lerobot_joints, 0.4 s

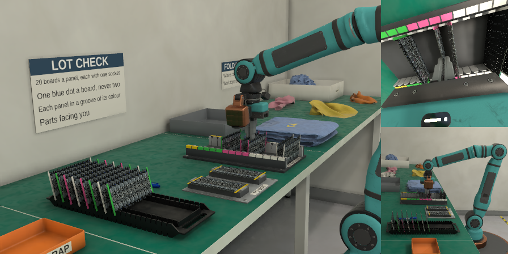R joints -11 -17 127 0 70 -97, 458 77 72, 0 0 -100, -95 -32 0, 4. Camera -524 1111 407, 77 -61 -20, -63 -78 -3
{"j1.pos": -11.1, "j2.pos": -16.6, "j3.pos": 126.7, "j4.pos": -0.2, "j5.pos": 70.0, "j6.pos": -97.3, "grip.pos": 3}

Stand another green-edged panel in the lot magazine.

{"j1.pos": -11.0, "j2.pos": -16.7, "j3.pos": 126.5, "j4.pos": -0.2, "j5.pos": 70.4, "j6.pos": -97.4, "grip.pos": 17}
